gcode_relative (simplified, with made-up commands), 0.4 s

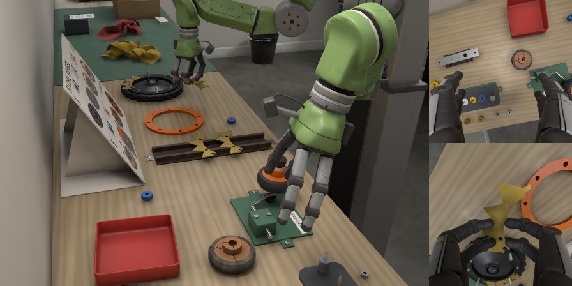R 359 -304 895, 0 0 -100, 72 70 0, 15, tips 18 -17 131, 18 14 131, -18 15 131, -18 -16 132. L 399 528 1030, 32 -1 -95, -26 -96 -8, 126, tips 18 74 147, 18 -74 147, -18 -74 147, -18 74 147. Base. Camera 677 1061 1438, -25 -84 -48, -96 28 1

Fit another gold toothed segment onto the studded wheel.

T1 G91 G1 X22.7 Y-69.1 Z-0.2 A0.2 B-0.3 C-30.3 S0.7
